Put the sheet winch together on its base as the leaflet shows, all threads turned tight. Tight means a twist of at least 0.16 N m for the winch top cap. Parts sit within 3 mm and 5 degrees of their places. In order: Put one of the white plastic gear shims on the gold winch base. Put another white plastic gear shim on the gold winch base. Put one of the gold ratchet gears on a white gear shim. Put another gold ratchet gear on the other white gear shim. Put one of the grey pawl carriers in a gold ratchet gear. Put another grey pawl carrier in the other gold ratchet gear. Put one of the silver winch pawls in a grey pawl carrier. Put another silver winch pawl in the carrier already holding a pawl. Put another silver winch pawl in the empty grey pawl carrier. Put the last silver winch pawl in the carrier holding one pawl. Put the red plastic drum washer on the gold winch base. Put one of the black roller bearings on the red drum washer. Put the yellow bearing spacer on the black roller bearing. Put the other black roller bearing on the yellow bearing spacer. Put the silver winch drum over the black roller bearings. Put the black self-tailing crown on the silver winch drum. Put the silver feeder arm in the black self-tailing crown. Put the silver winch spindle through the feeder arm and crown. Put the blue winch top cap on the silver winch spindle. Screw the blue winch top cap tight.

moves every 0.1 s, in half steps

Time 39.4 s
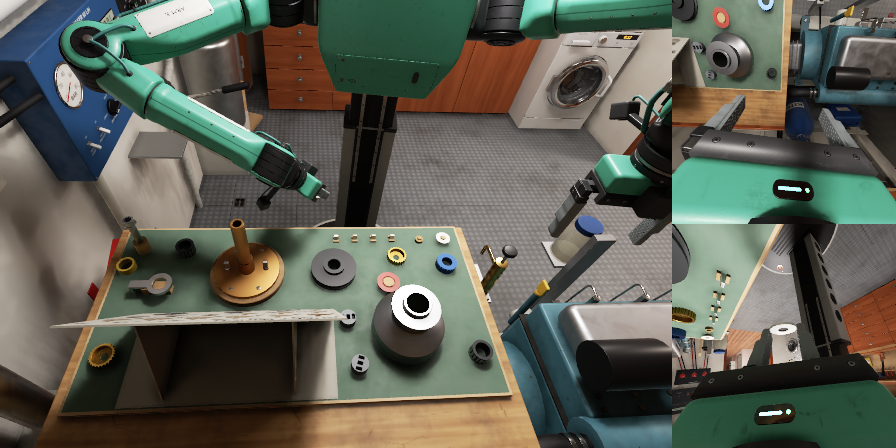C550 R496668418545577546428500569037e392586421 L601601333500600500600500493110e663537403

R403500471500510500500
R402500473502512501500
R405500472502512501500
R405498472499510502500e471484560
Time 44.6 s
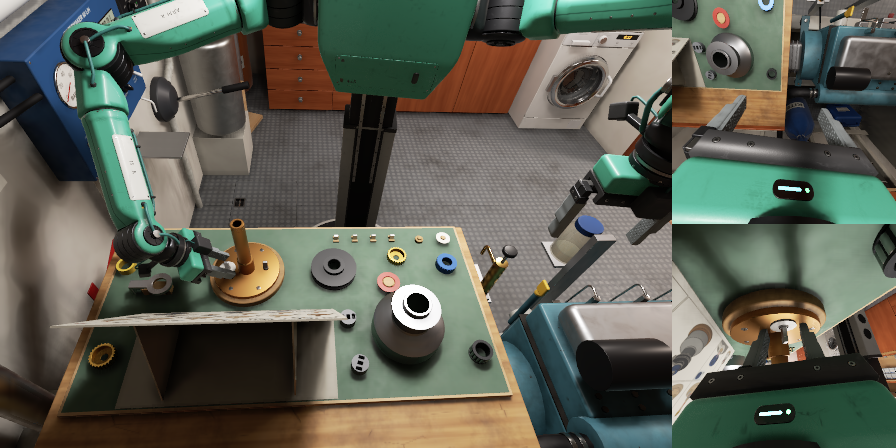C550 R447685371558576528456500590045e389591428 L600602334500600500600500493096e663537403

R476464495499500502500e495482503 L495536536508490499460
R460450500499498504500e489470509 L491558556513486501467
R448442511498494506500e482466524 L489572570518484500500
R437440527494488510500e476464537 L487578576520482502500
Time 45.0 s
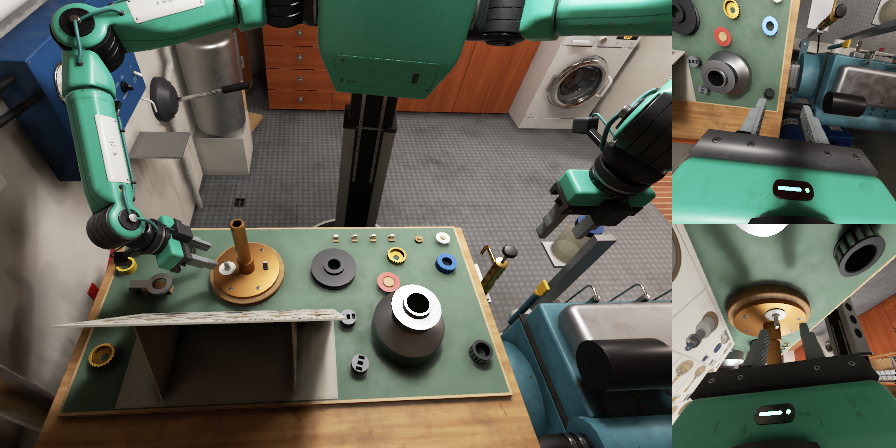C550 R437674371554579528453500588045e385584433 L598616346500599512600500504052e665541402

R429440542492486515500 L485578575520480502500
R424436548492484515500 L485580575520480502500
R424436548492484515500 L485580575520482504500
R426438545490484515500 L485578575520482504500e514560493
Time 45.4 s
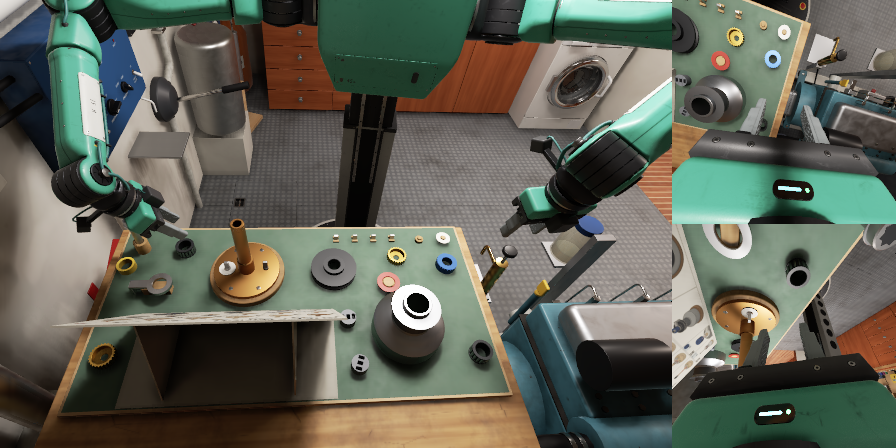C550 R420660381542587528443500582045e378576447 L594634362495596526598500519052e667548401

R429442542491486513500 L485580575520480504500e511560494
R444452533494488510500 L484582573520480507500e504548493
R460466524496492507500 L483580571520480507500
R481482513499496504500 L483580571519480506500
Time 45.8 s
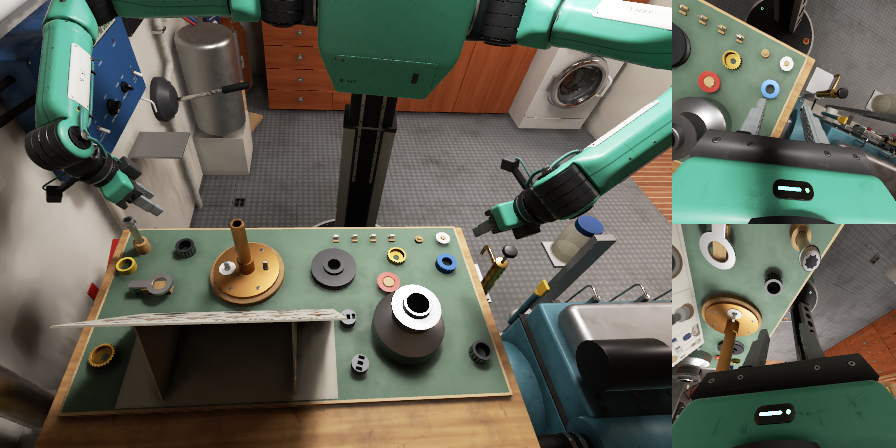C550 R409652387534590526438500578045e375574460 L591650376487591538595500532052e669560400

R496492505 L482578569517482507500e513568503
L483580568518482510500e515574508
L483580568518480510500
L482580569518480510500
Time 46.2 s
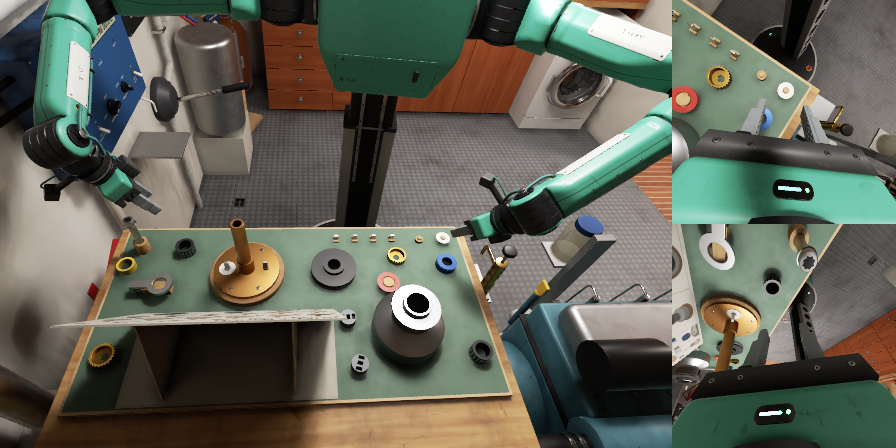C550 R409651387533591527437500578045e375573461 L586670393474583549588500547052e671574401

L483572565518480510500
L486558552513484509500
L491540535508490507500
L496518520
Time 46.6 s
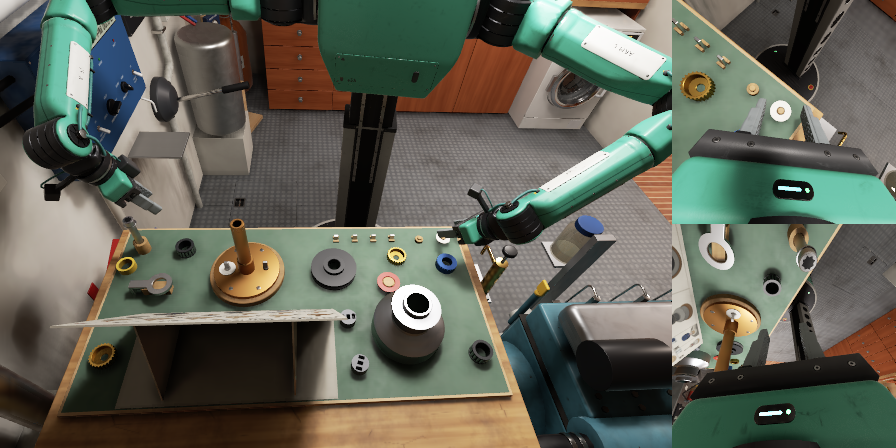C550 R409651387533591527437500578045e375573461 L583682403464577553583500556052e672585403

L501504508
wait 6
L503498503
hold
hold
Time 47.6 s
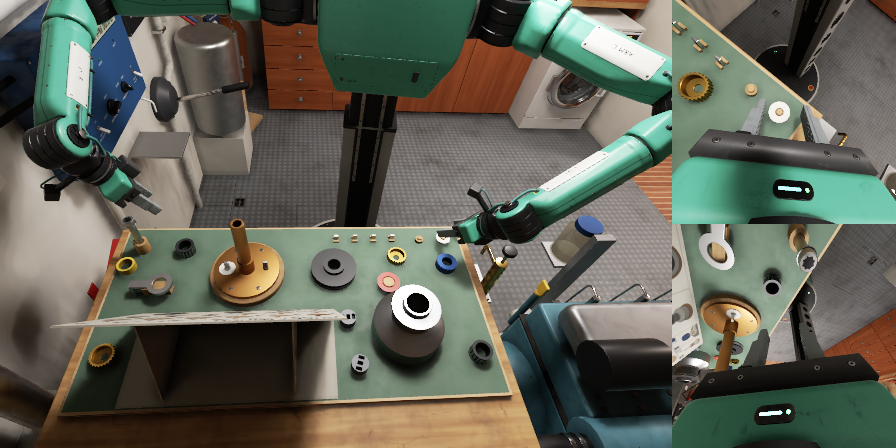C550 R409651387533591527437500578045e375573461 L583682403464577553583500556052e672585403

hold
L500498503
Le509522514
Le514542526
L503500503e515544529
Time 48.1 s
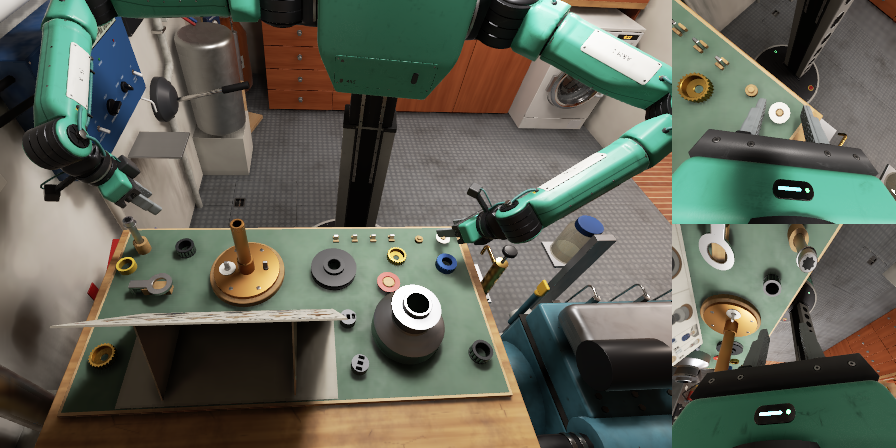C550 R409651387533591527437500578045e375574461 L583682403464577553583500556052e674589407

Le510544528
Le509540526
Le506542527
Le506540527
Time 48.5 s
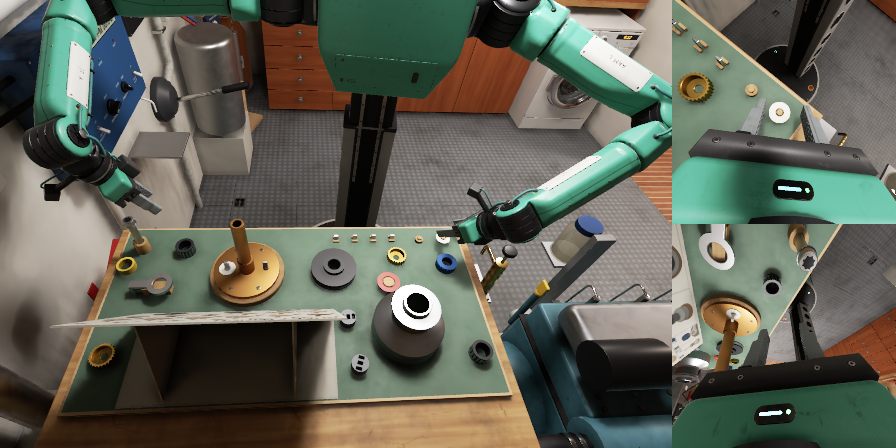C550 R409651387533591527437500578045e375573461 L583682403464577553583500556052e677598413

Le505538525
Le502540525
Le499542526
hold
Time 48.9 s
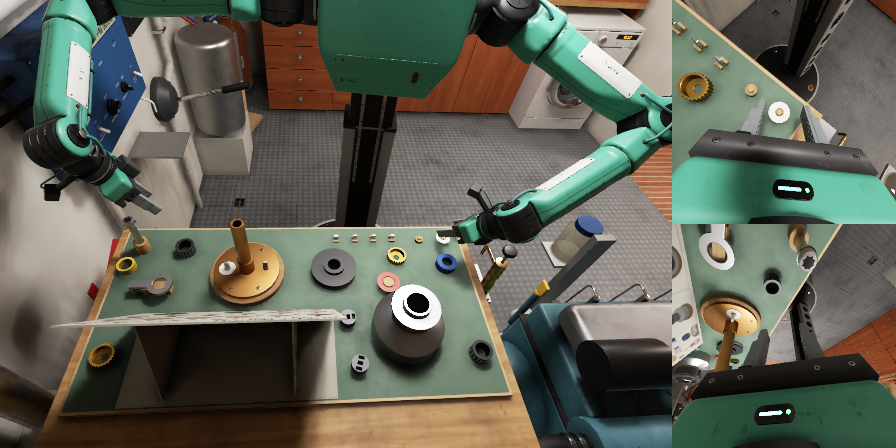C550 R409651387533591527437500578045e375573461 L583682403464577553583500556052e678607419

hold
hold
L499512502
L495524503
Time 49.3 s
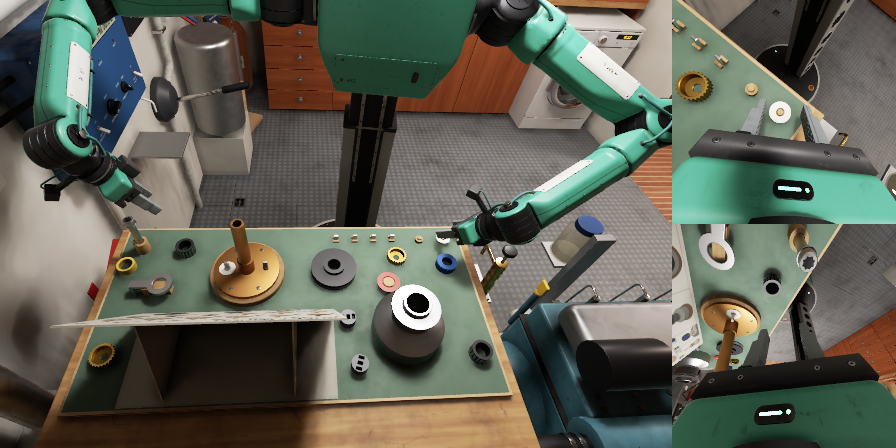C550 R409651387533591527437500578045e375573461 L583684403464577553583500556052e677608419

L493528505
L496528505
L497524503
L500518503
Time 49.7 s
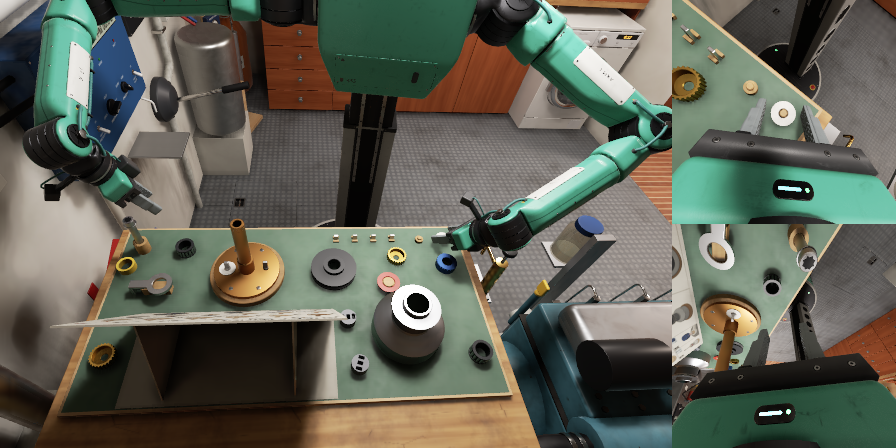C550 R409651387533591527437500578045e375573461 L582690403464577553583500556052e675611419

L502510501
hold
hold
L502498501500500500478
hold
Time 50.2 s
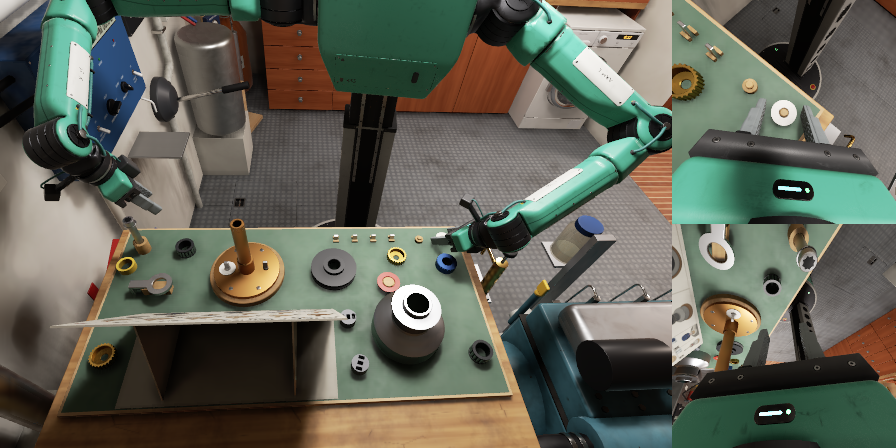C550 R409651387533591527437500578045e375573461 L582691403464577553583500556049e675612418

hold
hold
L502496501
L502480501500500500492
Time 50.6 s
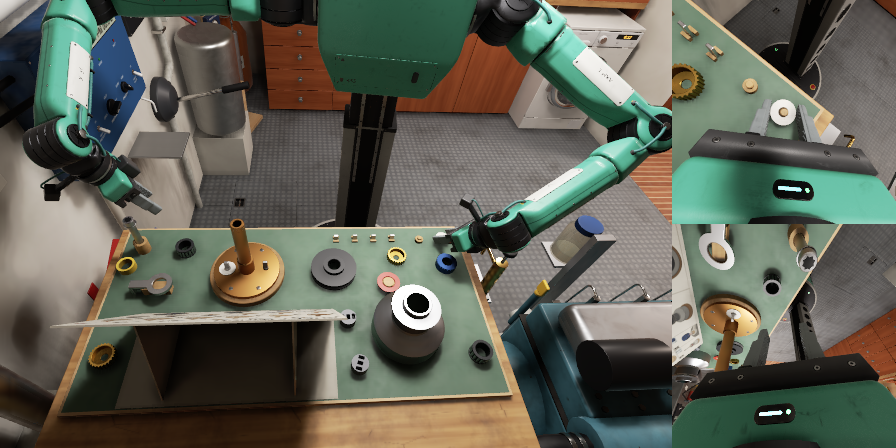C550 R409651387533591527437500578045e375573461 L582691403464577553583500556037e675612418

L496462502500498500500
L466460494500494500500
L431470485500488500500
L409482479500486500500
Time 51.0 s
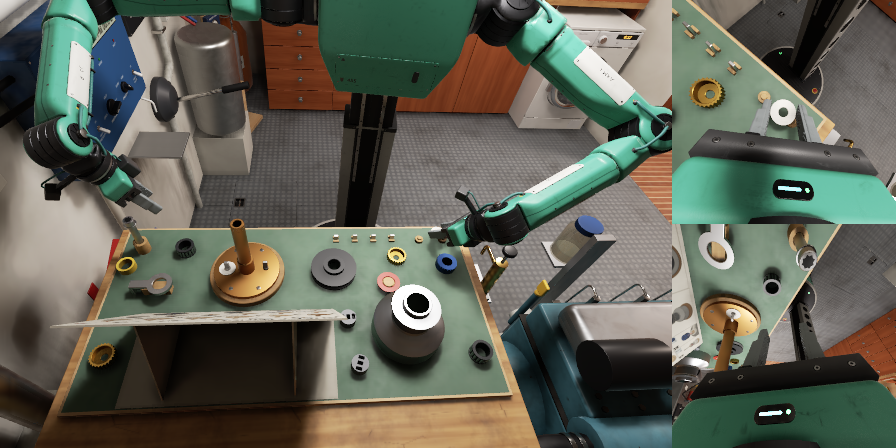C550 R409651387533591527437500578045e375573461 L574683401462577552580499560037e673612415

L399488478499484502500
L398492477499482502500
L398492477500482500500
L399490478500482500500
